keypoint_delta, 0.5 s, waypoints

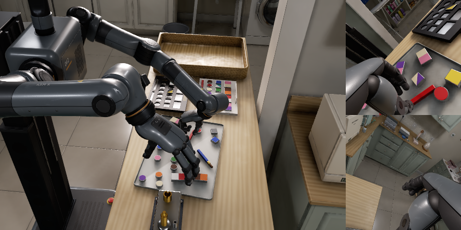R 6 583 540, 0 100 0, 91 0 -41, 96, tips 17 -13 122, 29 106 123, 6 107 125, -18 107 121. L 93 979 1088, 1 100 0, 93 -1 -36, 19, tips 17 -28 123, 25 -64 125, 6 -64 124, -13 -41 67. Base. Camera 1033, 1 63 77, 100 -2 0

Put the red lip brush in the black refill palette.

R500500500 L501527500495501501503501499t500496500i500501500m500502500r500500499 B500500500
